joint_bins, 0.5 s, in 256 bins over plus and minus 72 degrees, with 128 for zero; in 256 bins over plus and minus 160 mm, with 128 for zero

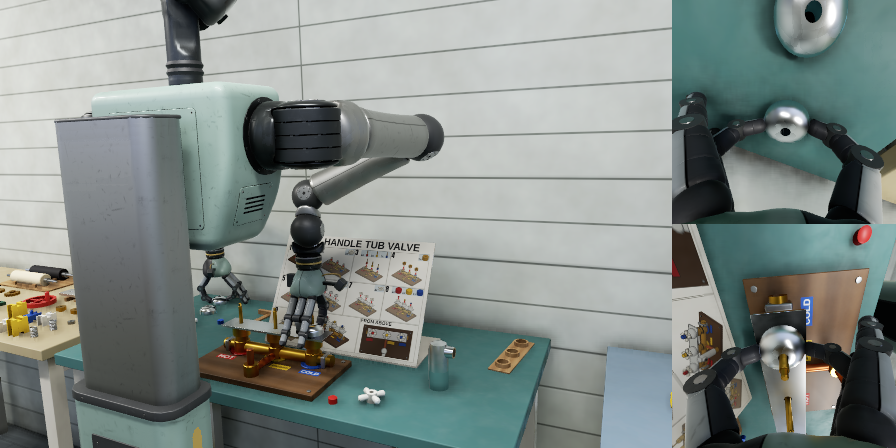R joints 90 18 -120 126 -66 -14 14, 312 -86 94, -6 -3 -100, -100 0 6, 44, tips 0 -33 134, 23 87 141, 0 28 135, -23 87 142. L joints 74 27 -123 26 -54 28 35, 641 449 10, 2 -3 -100, -38 92 -3, 44, tips 0 35 136, 23 -89 140, 0 -27 134, -23 -83 142. Torso joints 825. Base. Camera -732 -697 545, 88 45 -17, 45 -89 -4

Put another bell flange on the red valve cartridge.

128 128 128 128 128 128 128 59 128 128 128 128 128 128 128 128 128 128 128 128 132 133 133 138 125 121 127 59 128 132 130 128 132 130 128 122 131 128 130 129 128 128 128 128
